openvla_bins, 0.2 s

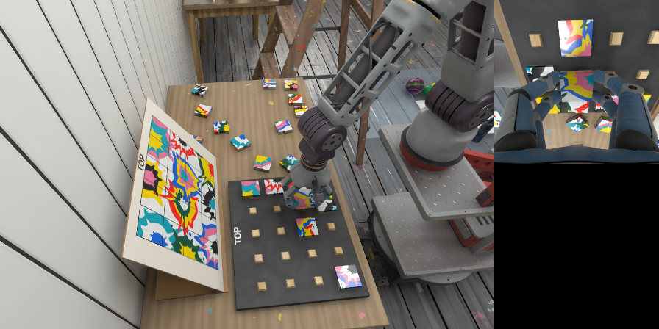R 152 89 796, 1 63 78, -100 8 -5, 45, tips 19 -30 146, 18 31 146, -18 31 146, -18 -30 146. Camera 746, -1 -63 -78

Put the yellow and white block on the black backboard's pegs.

128 133 134 128 128 128 62 128 128 128 128 128 128 128 128 128 128 128 128
